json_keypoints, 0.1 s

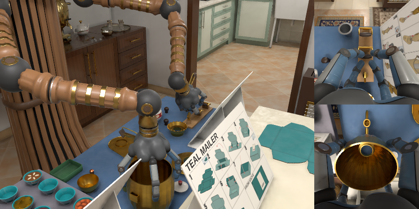R 831 -263 834, 0 -1 -100, 70 71 -1, 155, tips 0 -88 179, 87 -1 179, 0 86 179, -87 -1 179. L 676 370 790, 0 67 -74, 71 53 47, 33, tips 0 29 177, 23 0 177, 0 -23 177, -23 0 177. Base. Camera 1297 -898 1504, -50 74 -45, 83 55 -2
{"right": {"points": [831.7, -262.4, 953.6, 769.6, -325.3, 834.1, 893.1, -201.0, 833.0], "thumb": [0.0, -88.4, 179.4], "index": [87.3, -1.0, 178.7], "middle": [0.0, 86.4, 178.7], "ring": [-87.3, -0.6, 178.8]}, "left": {"points": [675.9, 289.6, 879.2, 694.5, 383.8, 802.4, 657.2, 356.0, 777.5], "thumb": [0.0, 29.1, 177.5], "index": [22.9, 0.3, 177.1], "middle": [0.1, -23.3, 177.4], "ring": [-23.0, -0.2, 177.2]}, "base": [0.0, 0.0, 0.000]}

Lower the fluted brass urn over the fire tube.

{"right": {"points": [830.9, -262.1, 964.4, 774.0, -319.7, 844.8, 887.3, -205.8, 844.0], "thumb": [0.0, -62.9, 180.0], "index": [42.2, 0.6, 174.6], "middle": [0.0, 42.4, 174.6], "ring": [-42.3, 1.2, 174.8]}, "left": {"points": [675.8, 289.5, 879.3, 690.7, 380.8, 800.1, 660.9, 358.7, 780.2], "thumb": [0.0, 20.1, 174.5], "index": [13.9, 0.3, 172.1], "middle": [0.1, -14.3, 172.4], "ring": [-14.0, -0.2, 172.2]}}
